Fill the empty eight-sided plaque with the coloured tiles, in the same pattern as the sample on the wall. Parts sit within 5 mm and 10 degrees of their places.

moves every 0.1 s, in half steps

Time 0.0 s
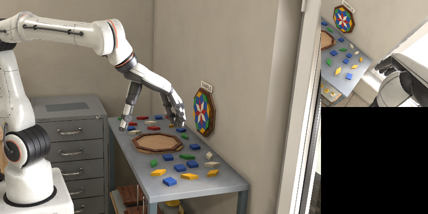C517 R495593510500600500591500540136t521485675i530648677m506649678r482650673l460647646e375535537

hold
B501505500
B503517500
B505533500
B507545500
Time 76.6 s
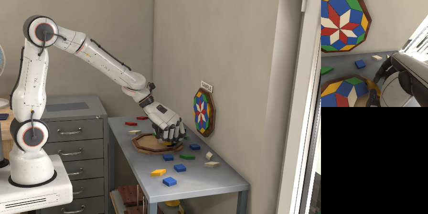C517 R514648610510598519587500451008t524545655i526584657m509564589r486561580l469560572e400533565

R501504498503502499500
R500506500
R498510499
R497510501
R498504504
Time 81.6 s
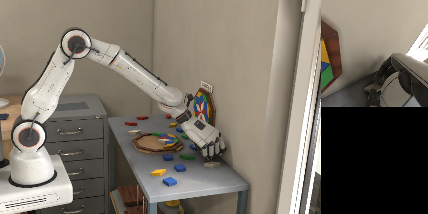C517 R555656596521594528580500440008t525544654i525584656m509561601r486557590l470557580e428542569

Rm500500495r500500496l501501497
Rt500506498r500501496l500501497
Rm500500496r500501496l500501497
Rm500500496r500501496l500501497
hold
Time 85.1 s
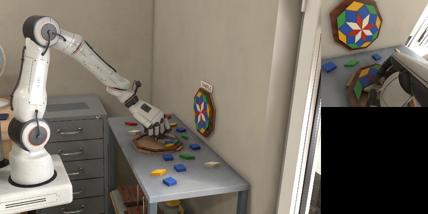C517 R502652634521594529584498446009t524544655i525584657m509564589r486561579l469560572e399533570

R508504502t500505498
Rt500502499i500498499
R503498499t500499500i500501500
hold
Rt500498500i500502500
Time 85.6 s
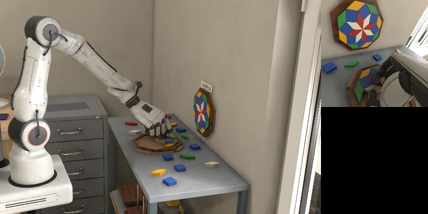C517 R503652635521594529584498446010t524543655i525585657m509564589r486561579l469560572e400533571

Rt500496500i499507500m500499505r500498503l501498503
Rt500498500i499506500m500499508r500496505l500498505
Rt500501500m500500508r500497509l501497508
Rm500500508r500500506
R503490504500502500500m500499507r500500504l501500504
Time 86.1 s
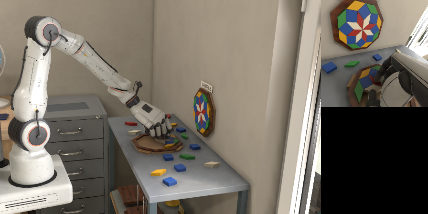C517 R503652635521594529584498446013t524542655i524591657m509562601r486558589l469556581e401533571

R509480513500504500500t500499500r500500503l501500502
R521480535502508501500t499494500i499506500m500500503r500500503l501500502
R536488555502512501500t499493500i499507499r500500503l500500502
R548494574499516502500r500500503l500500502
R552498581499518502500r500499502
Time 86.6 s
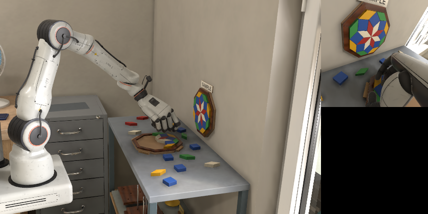C517 R511648646523594527579499438023t523536655i524598656m509562605r486558593l469556584e408537580

R553498583502520501500l501499501
R553498583502520501500
R550500580502518501500
R547502569501514498500
R534502550501510498500
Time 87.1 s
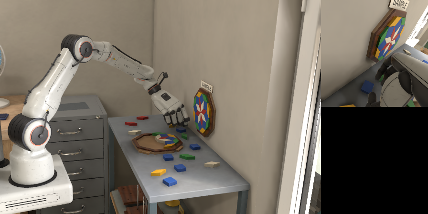C517 R526649669526594522566500425024t523535655i524598656m509562605r486557594l470555585e422551601

R522504533503508499500
R512504517
hold
hold
hold
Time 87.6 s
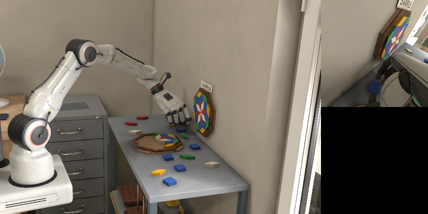C517 R528650673526594522564500423024t523535655i524598656m509562605r486557594l470555585e425556605

hold
hold
R502496496
hold
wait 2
R504514487
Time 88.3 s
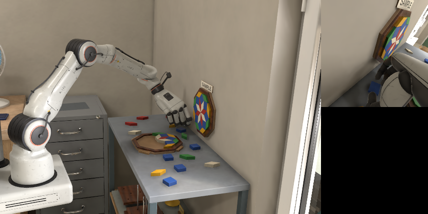C517 R529650673526594522564500423024t523535655i524598656m509562605r486557594l470555585e425556605

R509530478
R509528482
R501512494t500504500i500498500
R499502497t501509500i501492501
R499500497t501512500i501489501
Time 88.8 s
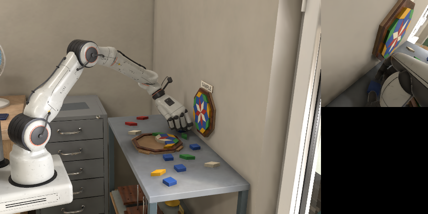C517 R530655670526594522564500423018t524539655i524595656m509562605r486557594l470555585e427556605

Rt501506500i501493500
Rt500499499i500499498m500500499r500500499l500500499
Rt500501497i501497496m500500496r500500496l500501497
Ri501496497m500500495r500500496l501501496
R499494497t501505498i501495499m500500495r500500496l501501496
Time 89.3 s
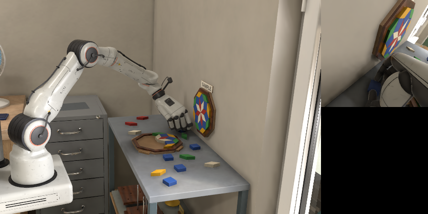C517 R530656670526594522564500423015t524541654i525591655m509562601r486557591l470556582e427557605

R497480496m500500496r500500496l501501496
R491464491500498500500m500500496r500500496l501501497
R471454473500492500500t500506499m500500496r500501496l500501497
R450458451500484500500m500500496r500501496l500501497
R431472436500478500500m500500496r500501496l500501497
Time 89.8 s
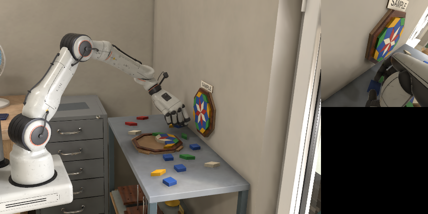C517 R524647665525594524569500427014t524541655i525592657m509562594r486557584l470558576e420548597

R424490428500476500500m500500496r499501496l500501497
R422500427500476500500
R422500427499476502500m500502498r499502498l500501498
R428502432499478502500
R435504437499480502500
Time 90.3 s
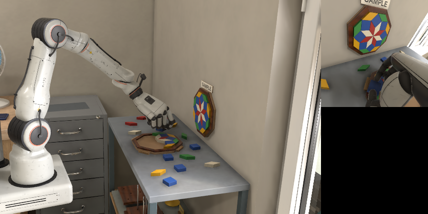C517 R503647646520593529583500445015t524541655i525592657m509564590r486559580l469559572e402535575

R453506455499486502500m500500499r500502499
R471510473499492502500
R488508488499496502500
R498502495
hold
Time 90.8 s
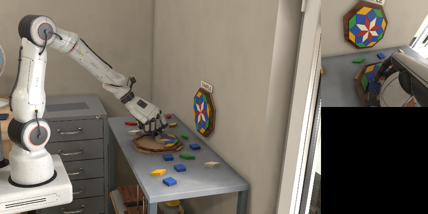C517 R496649640517594531587500452015t524541655i525592657m509564589r486561579l469560572e397533568

hold
hold
hold
R498500499502498501500
R496504500502496501500
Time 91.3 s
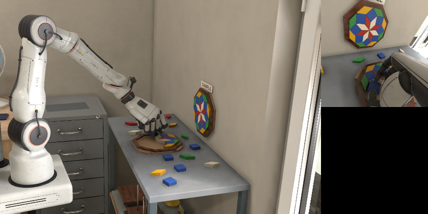C517 R496649640516594531588501452015t524541655i525592657m509564589r486561579l469560572e397533568

R496506500
R498508499500498500500
R499510497
R499510497
R502506501
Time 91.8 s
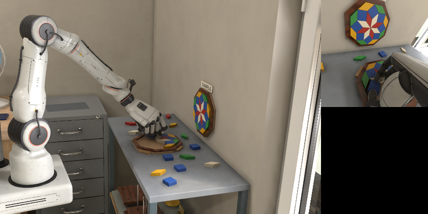C517 R495651640516594531589501454015t524541655i525592657m509564589r486561579l469560572e397533569

R507504503
R510502503
R510500503t500503499i500497499
Rt500501500i500499500
R500498500t500499500i500501500
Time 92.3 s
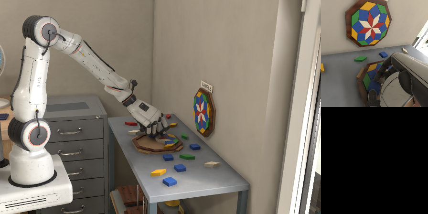C517 R497652641516594531589501454015t524541655i525591657m509564589r486561579l469560572e399533570

Rt500498500i500502500
R501498498t500497500i500503500
Rt500497500i500504500m500498507r500499502l500499502
Rm500499508r500497509l501497508
Rm500500508r500499507l501498505
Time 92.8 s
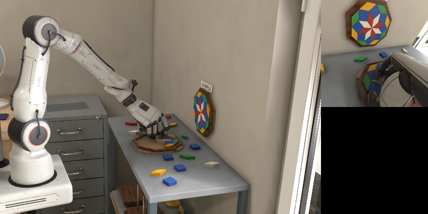C517 R497652641516594531589501454020t524538655i525596657m509563596r486558585l469557577e399533570

R499494502m500499507r500500505
R503484508r500500503l500500502
R512480526498498499500t500502500i499499500m499500506r500498507l501498507
R522484551495496502500t500504499i500497499m499500503r500498504l501499505
R531492570494494504500t500502500i500498500m500500503r500499503l501499504
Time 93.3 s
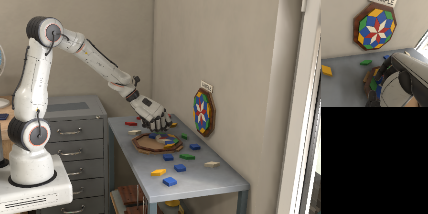C517 R501649649514595529589500455017t524540655i524595656m509562604r486557593l470556584e401534574

R536496582494492504500t500500499i500499500m500500501l500500501
R538498587495492502500t500502499i500497499m500500498r500500499l500500499
R538496587495494502500t500499500i500499500m500500501r500500501l500501500
R538496587495494502500t500501500i500497499m500501500r500500499l501500500
R538496587496492500500t500500501i500500501m500501502r500500501l501500501
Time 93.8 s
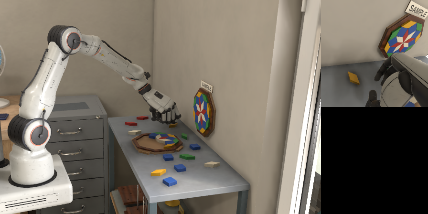C517 R511649673509597523592501461015t524540654i524592656m509562604r486557593l470556584e414542591

R536498582496492500500
R531498570496494500500m500500501
R524500556497494501500
R517504539
R511504519501498498500
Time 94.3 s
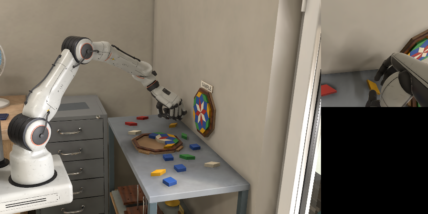C517 R518650688507598520594501465016t524540655i524593657m509562605r486557594l470556585e422553604

hold
R501498498
hold
hold
R508514488
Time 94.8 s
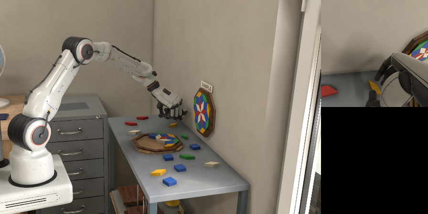C517 R519650689507598520594500466016t524540655i524593657m509562605r486557594l470556585e422554605

R516528481500502500500
R512526484
R503510493t500503500i500497500
R499502497t500508500i501491500
Rt500511500i501487500
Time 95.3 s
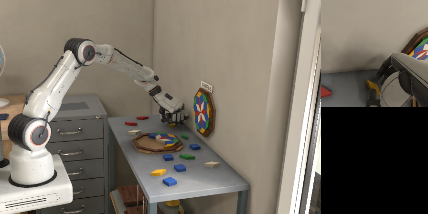C517 R521655687507598520594500465007t524546655i525587657m509562605r486557594l470556585e424555605

Rt500509500i501494500
Rt500497499i500498498
Rt501499497i501496496m500500498r500500498l500500499
Rt501501496i501494496m500499495r500500496l500500496
R499496497t501504498r500500496l501500496
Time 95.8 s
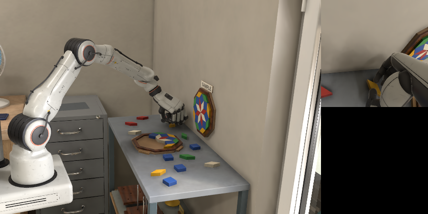C517 R521655687507598520594500465007t525544654i525584656m509561602r486557591l470556582e424555605

R497480496t501506498i501495499m500500495r500500496l501501496
R494464490t500506498m500500495r500500496l501501496
R477454469500502500500m500500496r500500496
R461458443500506500500i501494497m500500496r500501496l500501497
R447470426500508500500m500500496r499501496l500501497
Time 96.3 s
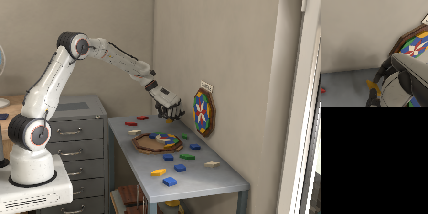C517 R515647679509598520593500462007t524545654i526585657m509561594r486557584l470557576e419549599

R441488416500508500500m500500496r499501496l500501497
R440500413499508502500m500501496l500501497
R439502411499508502500r500502498l500501498
R439500411499508502500m500502498r500502498
R436500411499508502500
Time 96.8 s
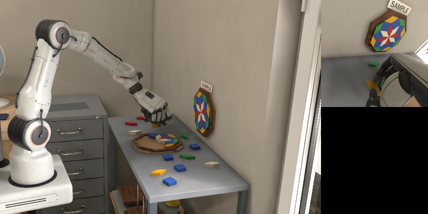C517 R499646656510597521590500456008t524545654i526585657m509563589r486559580l469559573e406537582

R442502419497508501500r499502499l500501499
R451504427496508503500
R463508447
R478512467
R490508484497502501500
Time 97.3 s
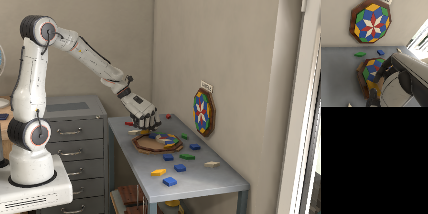C517 R489648642511598519588500452008t524545654i526585657m509564589r485561580l469560572e397533571

R498502495
hold
hold
R499500497499500502500
R497502496496502503500
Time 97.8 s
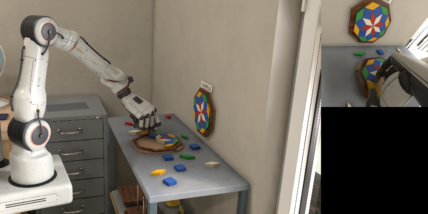C517 R488649642510598518587500451008t524545654i526585657m509564589r485561580l469560572e397533571

R498504495495502502500
R499506497496502500500
R501508498
R503506499
R505504498
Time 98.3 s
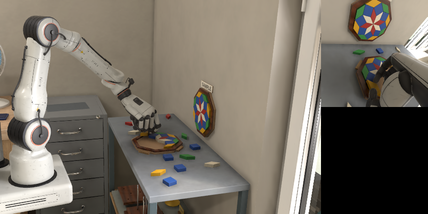C517 R488651641510598515587499450008t524545654i526585657m509564589r485561580l469560572e399534573

R505504498
R501508498
R499508497
R498504499
R500500500t500503499i500496498
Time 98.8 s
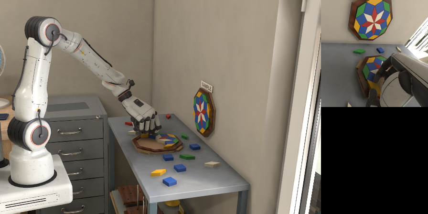C517 R489652641510598515587499450008t524545654i526584657m509564589r485561580l469560572e400534574

R500498500t500501500i500499500
R500498500t500499500i500501500
Ri500502500
Rt500497500i500503500
Rt500497500i499506500m500499507r500498506l500499502
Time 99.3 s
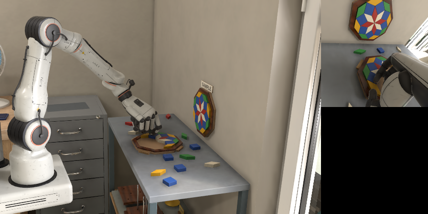C517 R489652642510598515587499450011t524542655i525587657m509564589r485560580l468560572e400534574

Rt500499500
Ri499504500r500498503l500499502
R502494501i500502500r500500501l501500502
R503484508l501500502
R507480523503500499500t500496500i500503500m500499503r500500503l502498504
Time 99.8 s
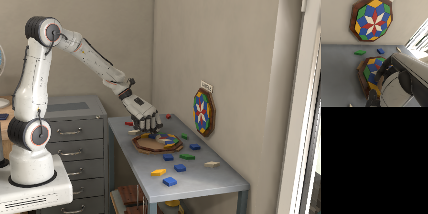C517 R490650643510598516587499450014t524542655i525592657m509563596r486559585l469559576e400534574

R514484549t500497500m500499506r500498504l500499504
R521490572504502497500m500500507r500498505l500500504
R523496586505504498500m500500505r500499504l500500502
R525498592506502496500m500500503r500500503l501500502
R526498593506502496500r500500503l501500502
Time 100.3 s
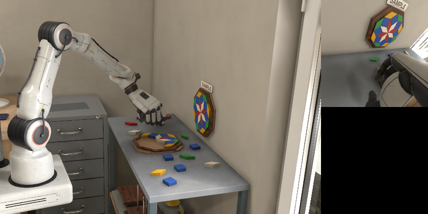C517 R496649665512597518586499448018t524539655i524595657m509562605r486557592l469557581e406539587

R525498590506502496500
R525498592506502496500m500500501l500499502
R524498589508502497500
R525496590508502497500
R527496591506500496500l501499501
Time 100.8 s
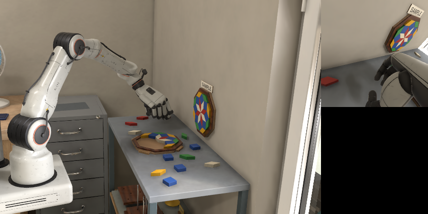C517 R503649690515596522584500446018t524539655i524595657m509562605r486556594l469556584e414550604

R525496592507500495500
R525498592509502495500
R525498590508502497500r500501500
R524498587506502496500
R522498579507500495500
